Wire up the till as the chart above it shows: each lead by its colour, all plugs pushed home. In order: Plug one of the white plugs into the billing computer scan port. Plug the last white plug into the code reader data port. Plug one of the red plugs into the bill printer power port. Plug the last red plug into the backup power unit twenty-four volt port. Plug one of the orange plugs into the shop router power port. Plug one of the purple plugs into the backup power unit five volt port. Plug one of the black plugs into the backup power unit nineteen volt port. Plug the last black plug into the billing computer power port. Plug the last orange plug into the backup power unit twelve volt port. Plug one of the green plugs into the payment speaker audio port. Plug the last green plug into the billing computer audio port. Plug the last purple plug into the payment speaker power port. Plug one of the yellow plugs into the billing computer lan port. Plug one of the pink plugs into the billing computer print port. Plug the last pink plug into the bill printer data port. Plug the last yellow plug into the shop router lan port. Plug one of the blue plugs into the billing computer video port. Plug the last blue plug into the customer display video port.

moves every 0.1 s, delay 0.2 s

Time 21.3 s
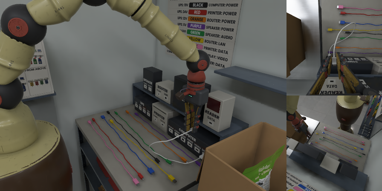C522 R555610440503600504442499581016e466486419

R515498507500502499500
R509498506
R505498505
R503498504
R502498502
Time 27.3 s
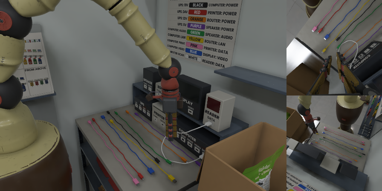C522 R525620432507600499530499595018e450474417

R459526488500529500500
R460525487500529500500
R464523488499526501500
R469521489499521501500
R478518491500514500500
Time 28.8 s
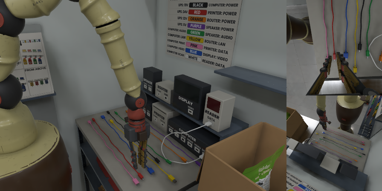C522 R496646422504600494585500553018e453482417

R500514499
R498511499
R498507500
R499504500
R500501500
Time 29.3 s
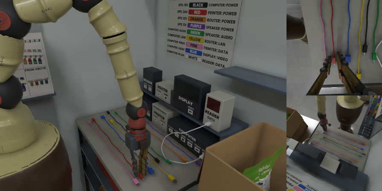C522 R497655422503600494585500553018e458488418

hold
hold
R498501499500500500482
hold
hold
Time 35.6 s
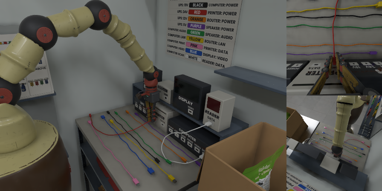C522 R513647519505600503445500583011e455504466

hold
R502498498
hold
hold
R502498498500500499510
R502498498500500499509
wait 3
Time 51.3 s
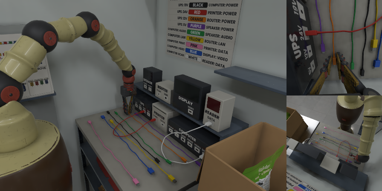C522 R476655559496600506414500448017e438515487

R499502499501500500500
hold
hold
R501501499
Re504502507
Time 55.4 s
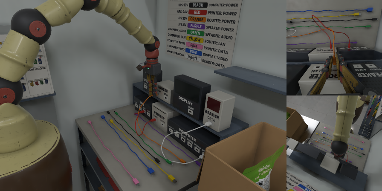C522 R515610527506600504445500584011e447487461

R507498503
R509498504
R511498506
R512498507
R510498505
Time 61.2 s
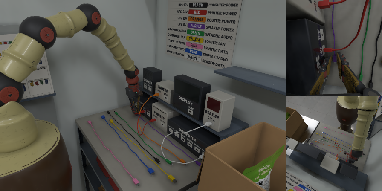C522 R491653552510598514416516448020e441509481

R497503496498500505500
R496502496496500508500
R494502495495500509500
R494502496495500508500
R495501496497500505500
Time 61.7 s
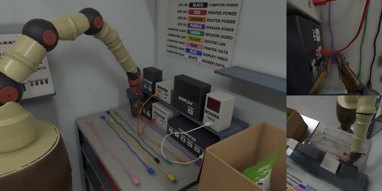C522 R489655551501600509415505447019e444513482

R497501497499500503500
R498500498500500501497
R498500498500500500496
R498500498500500500490e505505507
Re504505505
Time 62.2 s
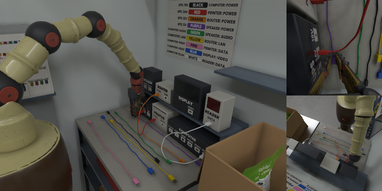C522 R488655551497600506415500447019e445514483

R499500498500500501482
hold
hold
hold
hold
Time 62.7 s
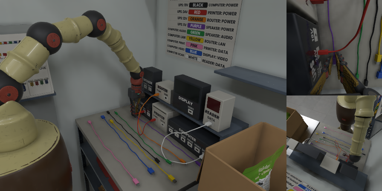C522 R488655551496600506415500447012e446514484

hold
R498491497500501500500
R497482497500504500500
R494478499500512500500
R490480498500520500500
R487484498500525500500
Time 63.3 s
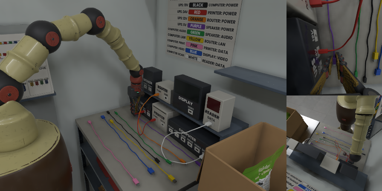C522 R487650550496600506411500454012e444509482

R487485498499528500500
R486487498499529501500
R486487500500528501500
R486490501500528501500
R485492502500528500500
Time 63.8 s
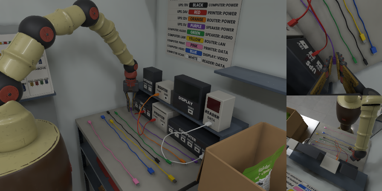C522 R480643550499600507400499503012e438502481

R485495505500529500500
R486497509500529500500
R491501511500528501500
R496503512501528501500
R504504512501528500500
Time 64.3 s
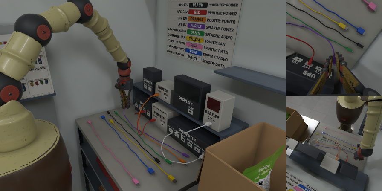C522 R473642554502600506415499552012e433501483

R509505511501527500500
R511506510501521500500
R512505509500513500500
R510503507500506500500
R508500504
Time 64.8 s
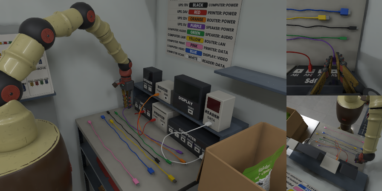C522 R478646561504600505443498582012e435508487

R506498502501500499500
R504497501
R503497501
hold
hold
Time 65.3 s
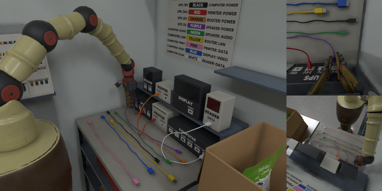C522 R481646563505600506444498583012e436510488

hold
hold
R501498500500501500500
R503498501501502500500
R504498501
R503498501
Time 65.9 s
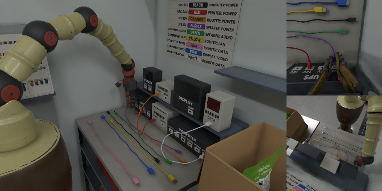C522 R481646563505600506445498583012e437511488

R503498501
R505498502500500500500
R507498503
R509498504
R510498505
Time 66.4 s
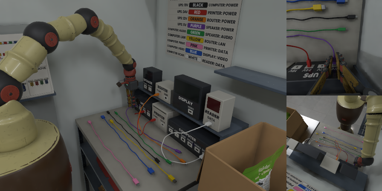C522 R483646565504600506446498584012e438513489

R511498506
R509498505
hold
R503497501
R499497498
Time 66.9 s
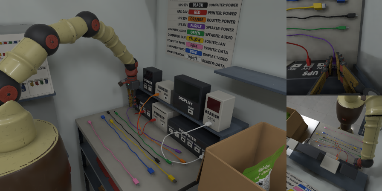C522 R484646565503600504445498584012e439516490

R499497498
hold
hold
R500497499500501499510
R500497499500500499509
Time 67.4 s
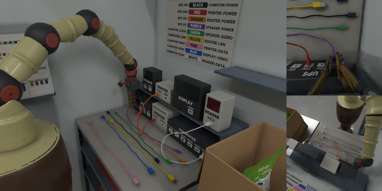C522 R484646565504600506445497584012e438513489

hold
hold
hold
hold
hold
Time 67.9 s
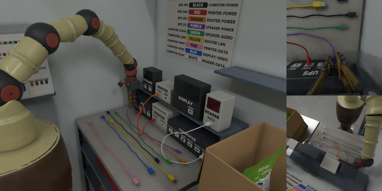C522 R484646565505600506445498584021e438513489

hold
R495488495
R489479492500500500497
R481475490500495500500
R475481487500488500500
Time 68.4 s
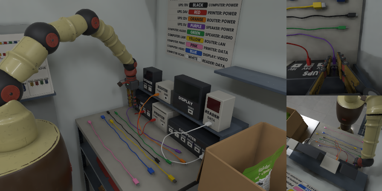C522 R483644565505600506445498584021e436508487

R476489489500481500500
R480496492499475500500
R481499495499472500500
R481500496499472501500
R480498496500472500500
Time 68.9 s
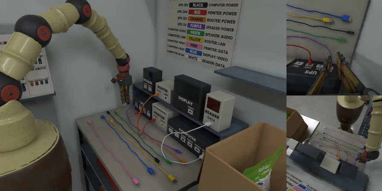C522 R472638560504600507422499563018e431500484

R481497496500472500500
R480497496500472500500
R480498496500472500500
R481498496500472500500
R481499496500472500500
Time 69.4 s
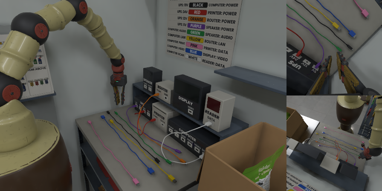C522 R461638559500600507401499516018e426497484

R481498497500472500500
R480498496500472500500
R480501495500474500500
R481505494500477500500
R484509496500485500500
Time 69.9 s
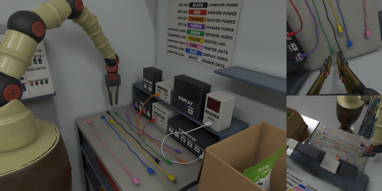C522 R451638558497600507406500465018e422495484

R488511498500493500500
R493509499
R497504500
R499500500501500500500
hold
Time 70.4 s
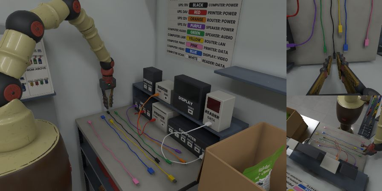C522 R445643557496600506415500448018e420498486

R500498498
hold
R500500498
R499506499
R499513499500499500500
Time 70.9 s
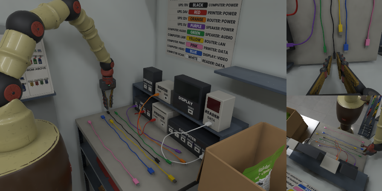C522 R445644557496600506415500448018e420498486

R499518498
R500518498500499501500
R500515498
R500510499
R499506498
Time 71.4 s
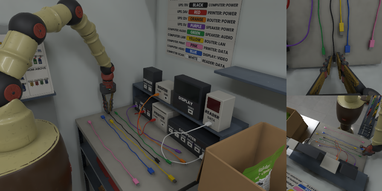C522 R445651557496600505415499447018e422503489

R499503498
hold
hold
hold
R500501498500500500482
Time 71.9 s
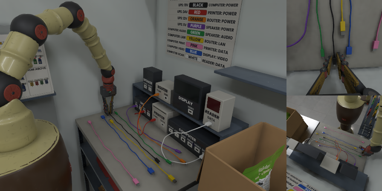C522 R445655557495600506415499447018e422506490

hold
hold
hold
hold
hold
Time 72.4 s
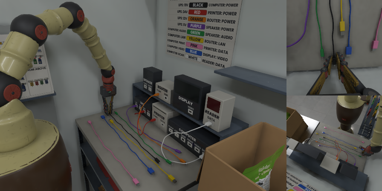C522 R445655557495600505415499447012e422506490

hold
hold
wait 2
R502490498501502499500
R505479496501505499500
R512470490500512500500
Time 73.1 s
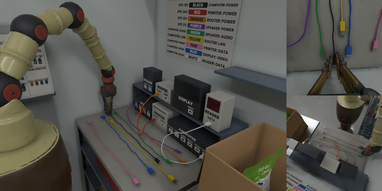C522 R445654557496600506415499448011e422505490

R520469484500520500500
R527473480500526500500
R532478478499528500500
R534484476499529500500
R535487476499529500500
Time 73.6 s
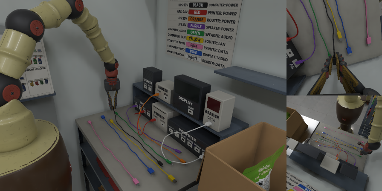C522 R456641549498600507402500482011e426494480

R535488475499529499500
R536486476500529499500
R536486477500529499500
R537487479499529500500
R539490485499529500500
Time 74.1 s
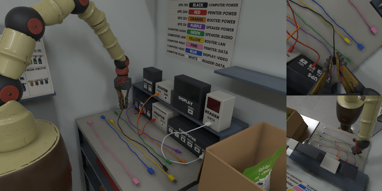C522 R476635537502600507406499535011e433489472

R539493491499528500500
R533503498500526499500
R525514501500524499500
R513524498500519499500
R506525495500514499500
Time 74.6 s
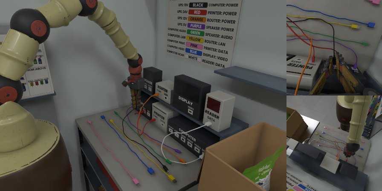C522 R493634534504600504431499573011e441492470

R504522491500508499500
R505516491
R505510495
R506504500
R506499502
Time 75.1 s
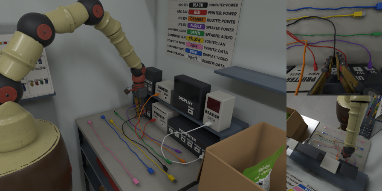C522 R498646531505600503446500584011e446502473

R505498502
R503498501
hold
hold
hold
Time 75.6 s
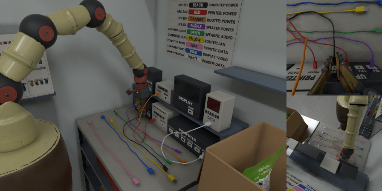C522 R500647533506600503445500584011e448503474

R502498499501501500500
R504498500
R504498501
R504498501
R504498501
R505499502
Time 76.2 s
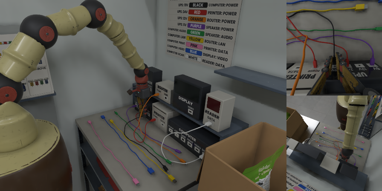C522 R501646534505600504446500584011e448504474

R507498503
R510498505
R512498506
R513498507
R510498505
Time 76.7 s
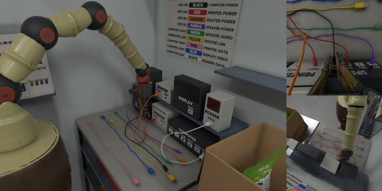C522 R503646535504600503446500584011e450507475

hold
R505498502
R500498499
hold
hold
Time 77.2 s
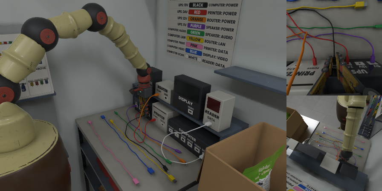C522 R503647535504600503446500584011e450507475

hold
R501498499500501499510
R501498499500501499509
hold
hold
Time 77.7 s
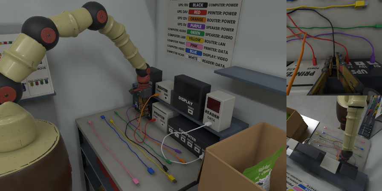C522 R504647535505600503446500584012e450506474

hold
hold
hold
hold
R497487497
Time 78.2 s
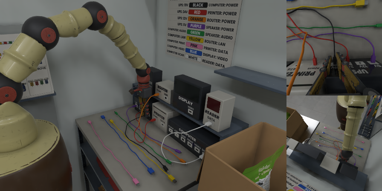C522 R504647535505600503447500585019e449506474

R493474495
R491457493501504500500
R491447491500509500500
R492439490500516500500
R490440488499520500497
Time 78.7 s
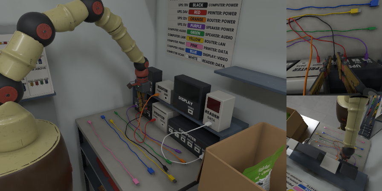C522 R501631533506600504452500588020e444494469

R484452480499522500497
R477470470499523501500
R471492458500524501500
R472506450500523501500
R480515443499523501500
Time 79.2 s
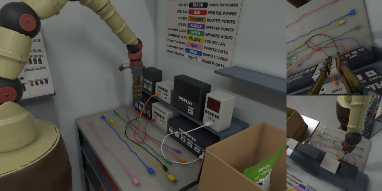C522 R491612521507600501490499599017e433476457

R493516440499523500500
R506517440499523500500
R515516441499523501500
R523516442499523501500
R527516444499523500500
